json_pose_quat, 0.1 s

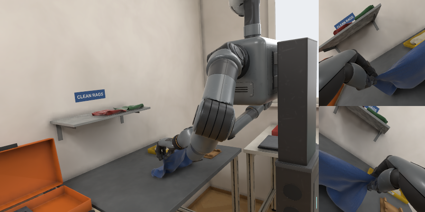R 414 -19 127, 43 14 -89, 89 8 44, 0, tips 14 43 124, 24 53 125, 6 52 127, -13 47 121. L 392 213 129, 45 -9 -89, -89 -7 -44, 0, tips 16 -42 124, 24 -53 125, 6 -51 126, -13 -48 121. Base. Camera -295 928 502, 69 -71 -13, -72 -69 -8
{"right": {"position": [0.414, -0.019, 0.127], "rotation": [0.116, 0.648, 0.726, 0.200], "gripper": 0.000, "thumb": [0.014, 0.043, 0.124], "index": [0.024, 0.053, 0.125], "middle": [0.006, 0.052, 0.127], "ring": [-0.013, 0.047, 0.121]}, "left": {"position": [0.392, 0.213, 0.129], "rotation": [0.125, -0.705, 0.669, -0.198], "gripper": 0.000, "thumb": [0.016, -0.042, 0.124], "index": [0.024, -0.053, 0.125], "middle": [0.006, -0.051, 0.126], "ring": [-0.013, -0.048, 0.121]}, "base": [0.000, 0.000, 0.000]}

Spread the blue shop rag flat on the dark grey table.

{"right": {"position": [0.388, -0.021, 0.101], "rotation": [0.134, 0.643, 0.722, 0.217], "thumb": [0.021, 0.078, 0.107], "index": [0.022, 0.034, 0.116], "middle": [0.006, 0.038, 0.120]}, "left": {"position": [0.367, 0.212, 0.105], "rotation": [0.141, -0.700, 0.666, -0.215], "thumb": [0.021, -0.073, 0.108], "index": [0.022, -0.034, 0.116], "middle": [0.006, -0.039, 0.119], "ring": [-0.012, -0.048, 0.121]}}
